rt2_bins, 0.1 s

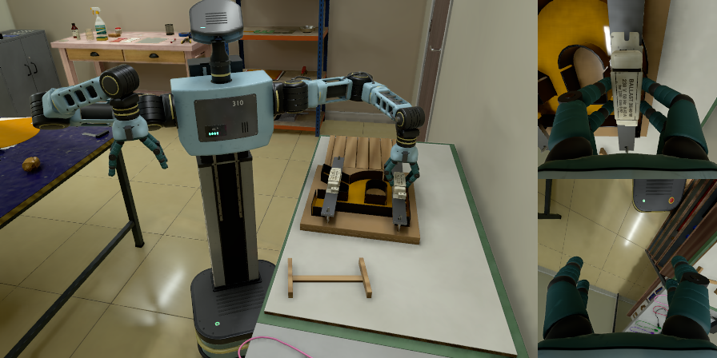R 338 -268 316, 0 0 -100, 0 100 0, 112, tips 19 -66 131, 19 66 131, -19 66 131, -19 -66 131. L 308 531 113, 0 -1 -100, 48 88 -1, 30, tips 19 22 130, 19 -24 131, -19 -24 131, -19 23 130. Base. Camera 1315 -144 794, -84 19 -50, 24 97 -3

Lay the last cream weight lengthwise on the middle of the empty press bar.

0 128 128 128 128 128 128 0 128 128 128 128 128 128 128 128 128 128 128 128 128 127 127 128 128 128 221 128 128 128 128 128 128 128 128 128 128 128 128 128 128 128
